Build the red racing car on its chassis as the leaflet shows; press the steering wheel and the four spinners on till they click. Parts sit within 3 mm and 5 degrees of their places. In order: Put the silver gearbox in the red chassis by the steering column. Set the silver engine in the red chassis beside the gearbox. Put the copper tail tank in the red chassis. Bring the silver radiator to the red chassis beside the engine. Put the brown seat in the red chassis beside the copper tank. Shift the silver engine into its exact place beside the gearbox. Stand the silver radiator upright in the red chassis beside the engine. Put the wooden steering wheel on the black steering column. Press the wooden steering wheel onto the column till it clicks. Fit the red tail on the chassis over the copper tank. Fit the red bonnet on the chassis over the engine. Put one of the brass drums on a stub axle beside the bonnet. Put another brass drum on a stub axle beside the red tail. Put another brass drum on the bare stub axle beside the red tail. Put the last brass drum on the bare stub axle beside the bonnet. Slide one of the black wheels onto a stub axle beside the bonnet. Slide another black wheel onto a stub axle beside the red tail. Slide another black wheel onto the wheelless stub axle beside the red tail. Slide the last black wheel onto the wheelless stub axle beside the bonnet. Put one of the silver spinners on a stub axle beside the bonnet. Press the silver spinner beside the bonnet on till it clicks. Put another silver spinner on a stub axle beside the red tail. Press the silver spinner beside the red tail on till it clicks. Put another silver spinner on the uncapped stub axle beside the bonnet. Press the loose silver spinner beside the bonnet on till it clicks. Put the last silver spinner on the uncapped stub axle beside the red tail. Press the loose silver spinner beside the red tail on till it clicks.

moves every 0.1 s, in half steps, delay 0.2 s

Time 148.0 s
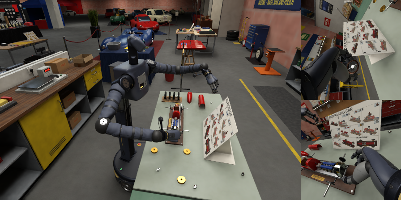C529 R537691477515557581598499483046t515505624i515588625m506543574r490540566l479539559e429646442 L626655561545587479513517598045t515485624i524424626m506424625r490459561l479460555e566642654

L425524480494552489500
L424530485495552487500
L424536489495552487500
L423538492495552487500
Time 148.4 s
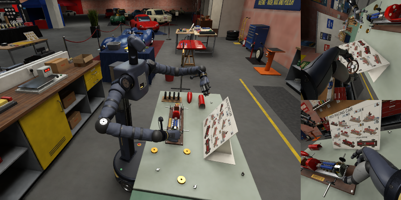C529 R537691477515557581598499483046t515505624i515588625m506543574r490540566l479539559e429646442 L609659555540581457551519584045t515485624i524424626m506424625r490459561l479460555e563647655

L421540494495552485500
L420542497495552485500e486522503
L420544501493552486500e487520505
L418544504491552486500
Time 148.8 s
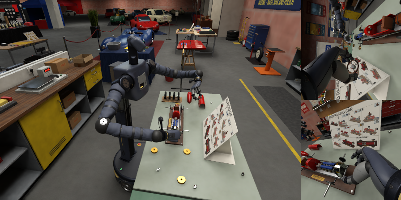C529 R537691477515557581598499483046t515505624i515588625m506543574r490540566l479539559e429646442 L589668553527574439584513552045t515485624i524424626m506424625r490459561l479460555e559655656

L415544507489552487500
L416544509488550490500
L415546511487550492500
L415544511485550493500
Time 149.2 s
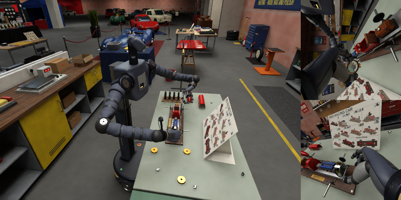C529 R537691477515557581598499483046t515505624i515588625m506543574r490540566l479539559e429646442 L572677553510568427598507519045t515485624i524424626m506424625r490459561l479460555e556659657

L428540507485542495500
L446534496489530498500
L463522492494518500500
L484510497498508501500
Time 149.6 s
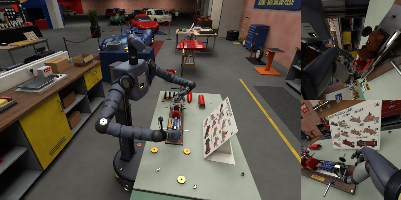C529 R537691477515557581598498483046t515505624i515588625m506543574r490540566l479539559e429646442 L554686555487559420599502486045t515485624i524424626m506424625r490459561l479460555e552665657

hold
hold
L501502496e505494496
L502504493
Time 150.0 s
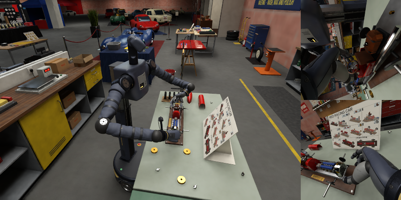C529 R537691477515557581598498483046t515505624i515588625m506543574r490540566l479539559e429646442 L551688554482557420598502480045t515485624i524424626m506424625r490459561l479460555e551668655

L501506491502502499500
L499506492
L500504494
L500504494
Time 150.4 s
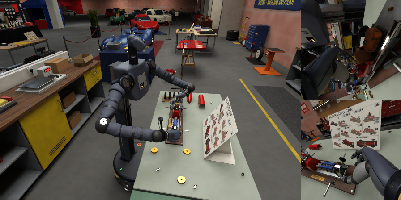C529 R537691477515557581598499483046t515505624i515588625m506543574r490540566l479539559e429646442 L551689552482558420598502479045t515485624i524424626m506424625r490459561l479460555e552667654

hold
hold
L500500500
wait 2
L497502499502500499500
L496502495504502499500
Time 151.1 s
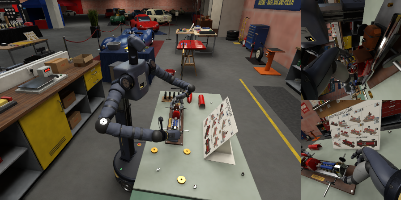C529 R537691477515557581598499483046t515505624i515588625m506543574r490540566l479539559e429646442 L551689551482558421598501479045t515485624i524424626m506424625r490459561l479460555e552668652

L498502494
L501502496
L499502498
hold
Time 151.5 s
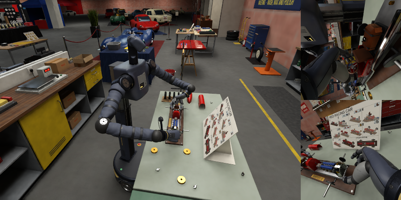C529 R537691477515557581598499483046t515505624i515588625m506543574r490540566l479539559e429646442 L550690550482559422598501478045t515485624i524424626m506424625r490459561l479460555e553668651

hold
hold
L499500498
L499502498503498501500
hold
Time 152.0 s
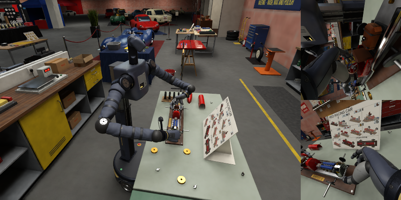C529 R537691477515557581598499483046t515505624i515588625m506543574r490540566l479539559e429646442 L550690550482559422598501478045t515485624i524424626m506424625r490459561l479460555e553668651

L499502498500500500500
hold
L500500500
hold
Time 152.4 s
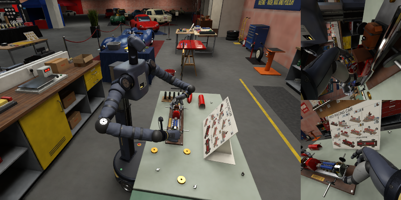C529 R537691477515557581598499483046t515505624i515588625m506543574r490540566l479539559e429646442 L550691550482560422598502479045t515485624i524425626m506424625r490459561l479460555e553668650

hold
Lt501498500i499501500m500501500
Lt500501500i500501500m500501500
Lt500502500i500498500m500498500
Lt500503500i500497500m500497500
Lt500503500i500495500m500495500
Lt500503500i500494500m500495500r500500501l500500501
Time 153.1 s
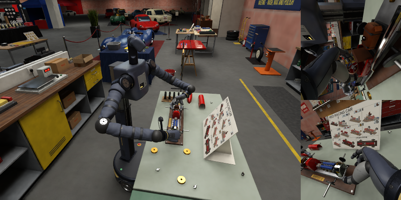C529 R537691477515557581598499483046t515505624i515588625m506543574r490540566l479539559e429646442 L550691550482560422598502478048t515486624i524424626m506423625r490459561l479460555e553668650

Lr500500502l500500502
hold
Lr500500502l500500502
Lr500500502l500500502
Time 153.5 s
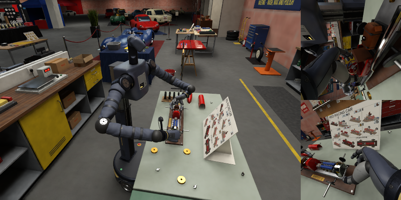C529 R537691477515557581598499483046t515505624i515588625m506543574r490540566l479539559e429646442 L550691550482560422598502478057t515489624i524417626m506417625r491459563l479460557e553668650

L501498504
L501492510r500500502
L502488516l500501501
L503486520
L502488516
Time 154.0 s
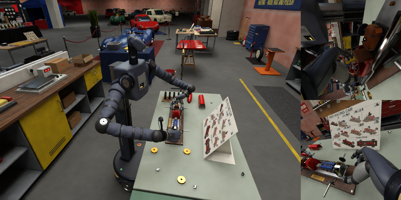C529 R537691477515557581598499483046t515505624i515588625m506543574r490540566l479539559e429646442 L550689551482560422598502479057t515490624i524417626m506417625r491459565l478460558e553668651

L501494508
hold
hold
L501500497t500495500i500504500m500504500
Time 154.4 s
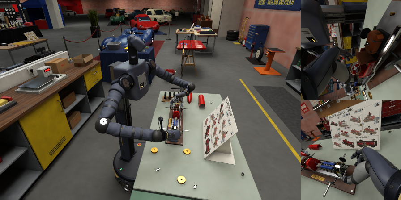C529 R537691477515557581598499483046t515505624i515588625m506543574r490540566l479539559e429646442 L551688554482560422598502479057t515490624i524417626m506417625r491459566l478461559e552666654

L501502496t500494500i500505500m500505500
L501502496501498502500m500505500
Lt500495500i500505500m500505500
Li500506500m500505500
Lt500496500i500506500m500505500
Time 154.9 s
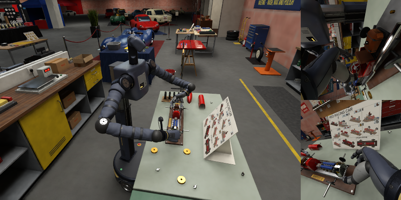C529 R537691477515557581598499483046t515505624i515588625m506543574r490540566l479539559e429646442 L551688553482560422598502479048t515485624i524421626m506422625r491459566l478461559e552667653

Lt500497500i500506500m500505500
Lt500496500i500506500m500505500
Li500506500m500505500
Lt500496500i500506500m500505500
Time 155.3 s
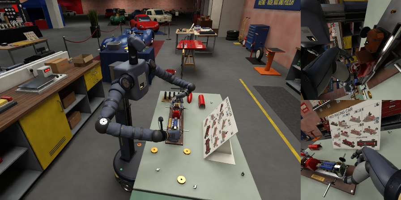C529 R537691477515557581598498483046t515505624i515588625m506543574r490540566l479539559e429646442 L551688553482560422598503479037t515481624i524428626m506428625r491459566l478461559e552667653

Lt500496500i500506500m500505500
Lt499496500i500507500m500505500
Lt499496500i500507499m500505500
Lt500496500i500507499m500505500
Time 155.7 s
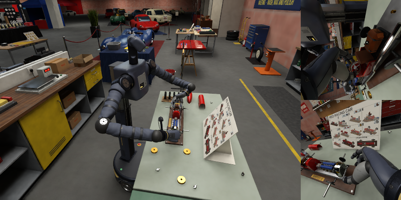C529 R537691477515557581598499483046t515505624i515588625m506543574r490540566l479539559e429646442 L551688553482560422598503479026t516476624i524436626m506434625r491459566l478461559e552667653

Lt500496500i500506500m500505500
Lt500496500m500505500
Lt500495500i500505500m500505500
Lt500495500i500505500m500505500
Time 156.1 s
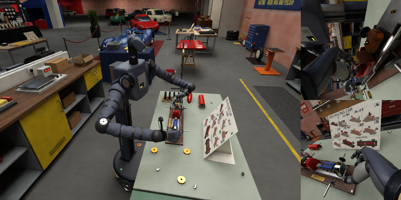C529 R537691477515557581598499483046t515505624i515588625m506543574r490540566l479539559e429646442 L551688553482560422598503479015t515472624i524444625m506440625r491459566l478461559e552667653

Lt500495500m500505500
Lt500495500m500505500
Lt500495500i499501499
L497500499t500495500
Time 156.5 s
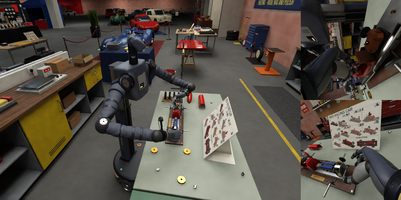C529 R537691477515557581598499483046t515505624i515588625m506543574r490540566l479539559e429646442 L551688553482560422598503479004t515466624i524449626m506446626r491459566l478461559e552667653

L498504494t500495500
L497506492t500495500
L497506491t500493498i499503499m500503498
L496506489499502498500t502480491i497510496m499510494r499500498l501500498
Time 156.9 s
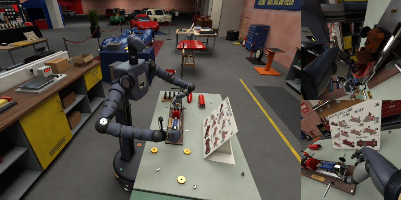C529 R537691477515557581598498483046t515505624i515588625m506543574r490540566l479539559e429646442 L551688553482560422598503479000t515461624i524450625m506449626r491459566l478461559e552667653

L499508490t504472485i496515493m498514491r499500497
L499508492500500500500t502481492i498510496m499509495l501499497
L499508490t501489495i499508497m499507497r500500497
L498510488t501495498i500505498m499505499r500500497l500500498
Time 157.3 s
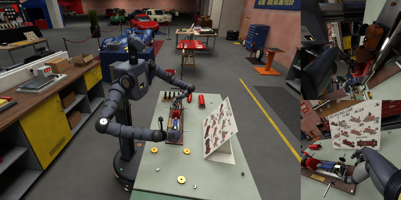C529 R537691477515557581598498483046t515505624i515588625m506543574r490540566l479539559e429646442 L550689551482560422598502478000t515456623i523450625m507451624r490459564l479461558e553668651

L496512484t500497499i499504499m499504499l500500498
L498514482r500500499l500500499
L497516480r500500501l500500501
L498518475
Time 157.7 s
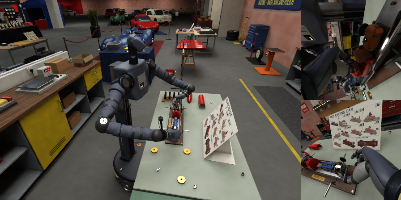C529 R537691478515558580598498483046t515505624i515588625m506543574r490540566l479539559e429646442 L550690550482560422598502479000t515457623i524450625m506451625r490459561l479460555e553668650

L496520472
L496522470r500500501
Ll501500501
hold
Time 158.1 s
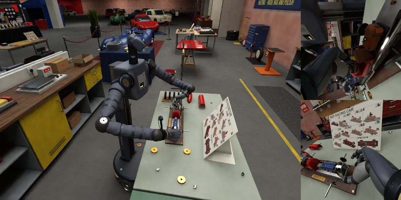C529 R537690478515558580598498483046t515505624i515588625m506543574r490540566l479539559e429646442 L550690550482559422598501479000t515456623i524450626m506451624r490460562l478460556e553669650

hold
R500504489 L497514480
L499506492
R501504491 L502492506
R503502497 L505476519t501496499i498503499m500502499
L506454528t501493498i498503498
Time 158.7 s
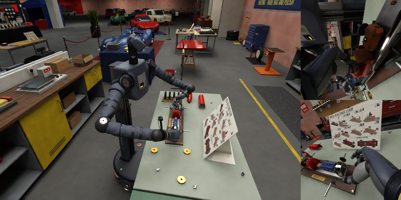C529 R537691477515558580598498483046t515505624i515588625m506543574r490540566l479539559e429646442 L550690550482560422598502479000t515457623i524450626m506451625r490460563l479460557e553669651

R500498506 L506440528t501492497i498504498m500503498e512470521
L504438522t501491497r500500499l500500499
L504440516t501490497i499505498m499504498
L503440514t501489496i498506498m499505497r500499499
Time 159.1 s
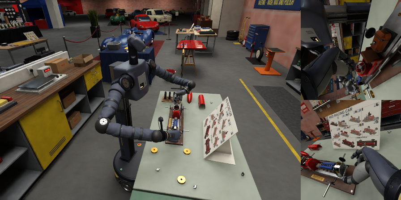C529 R537691477515557581598499482046t515505624i515588625m506543574r490540566l479539559e429646442 L551681555482560422598502479000t515458624i523450625m506451625r490460563l479460557e554664655

L501442515t501488495i498507497r500499499
L500464511t500497499i499503499m500502499r500500497l501499498
Lt500499500i500502499m500501500r500500497
R499500498 Lt500500499m500501500r500499498l500500498
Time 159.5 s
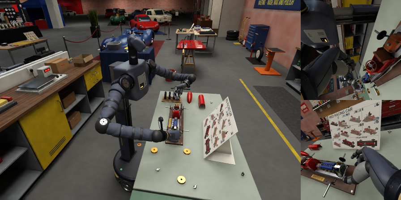C529 R538691477515557581598499483046t515505624i515588625m506543574r490540566l479539559e429646442 L552667559482560422598502479000t515456623i524450625m506451625r490459562l479460556e556659657

R499500498 Lt500499499i500501499m500500499r500499500
Ll500500501
L500500500
Lt500499500i500499501m500501500
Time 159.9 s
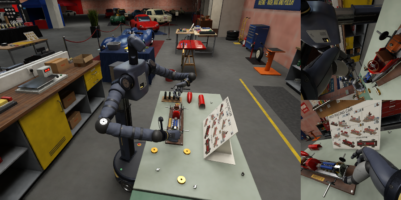C529 R537691477515557581598498483046t515505624i515588625m506543574r490540566l479539559e429646442 L552666559482560422598502479000t515458623i524450625m506451625r490458559l478460554e556659657

Lt499511503i500486504m499507493r500501501
Lt500526504i499468504m498512475r500501502l500501501
Lt498540502i493453499m499510460r500502503l500500502
Lt500543497m501501462r500502503l500500502
Lt500531496i494477495r500501503l500500502
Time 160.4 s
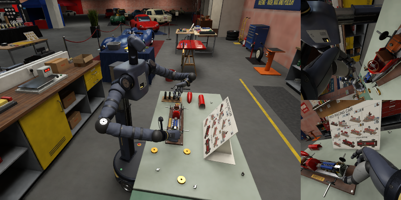C529 R537691477515557581598499483046t515505624i515588625m506543574r490540566l479539559e429646442 L552666559482560422598502479006t515468626i525436629m505458615r490459561l479460555e556659657

Lt501517496i496489496l500500502
Lm501498497
Li498495498m500498497r500499501l500500501
Lm500498497r500499501
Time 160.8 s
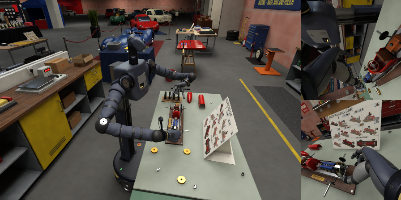C529 R537691477515557581598499483046t515505624i515588625m506543574r490540566l479539559e429646442 L552666559482560422598502479066t515510624i517400626m506459578r490461564l478460558e556659657

Lt500501500
Ll501501501
hold
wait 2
L513484495504486499500t500493502i500502501
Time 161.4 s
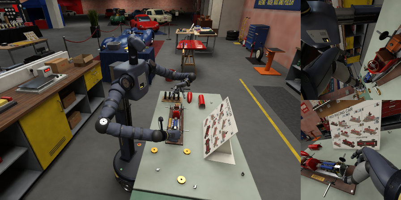C529 R537691477515557581598499483046t515505624i515588625m506543574r490540566l479539559e429646442 L552666559482560422598502479070t515513623i515398625m506456574r490460566l479461559e556659657

L528470490507472495500t500484502i500511501
L541464490509460495500t500484501i500511500
L550464491512452498500t500489500i500510500e507464521
L553468494513448500500t500493500i500507500m500500499
